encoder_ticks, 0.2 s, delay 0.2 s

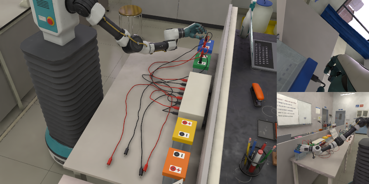R joints 24 35 48 -88 -37 35, 534 -676 155, -2 -100 6, 100 -2 8, 20, tips 16 23 106, 17 72 108, 6 44 74, -10 41 64, -21 39 59. Torso joints 333. Base. Camera -954 -1050 1019, 64 37 -67, 50 -87 0
2324,2443,2588,1050,1632,2443,20,16,23,106,17,72,108,6,44,74,-10,41,64,-21,39,59,333,0,0,2048

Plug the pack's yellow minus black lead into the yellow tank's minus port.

2178,2453,2841,1331,1630,2141,21,16,22,106,17,72,108,6,43,74,-10,41,66,-21,39,60,333,0,0,2048
